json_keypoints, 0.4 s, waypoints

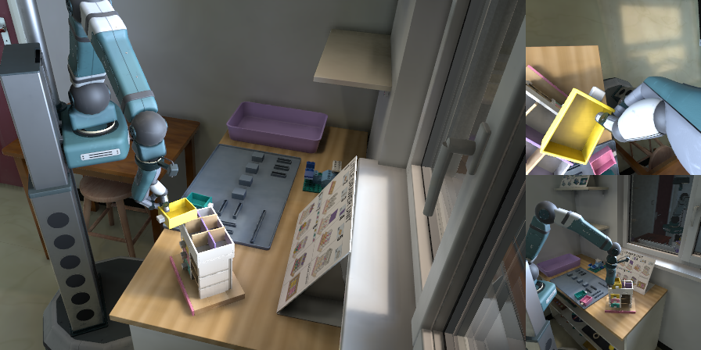R 187 -427 251, 57 17 -81, -82 8 -56, 0, tips 33 53 119, 20 51 123, 6 41 64. Base. Camera 49 -1319 948, 34 75 -56, 92 -38 5
{"arm": {"points": [118.4, -446.9, 347.2, 194.9, -427.7, 256.2, 178.4, -426.1, 244.9], "thumb": [33.3, 52.9, 119.1], "index": [19.8, 51.2, 122.7], "middle": [5.5, 40.7, 64.2]}, "base": [0.0, 0.0, 0.000]}

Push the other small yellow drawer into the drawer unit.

{"arm": {"points": [89.4, -480.9, 313.1, 166.3, -473.1, 220.8, 150.1, -468.8, 209.8], "thumb": [22.9, 54.8, 119.1], "index": [20.2, 48.3, 121.7], "middle": [5.5, 41.2, 64.6]}, "base": [-0.1, 0.0, 0.000]}
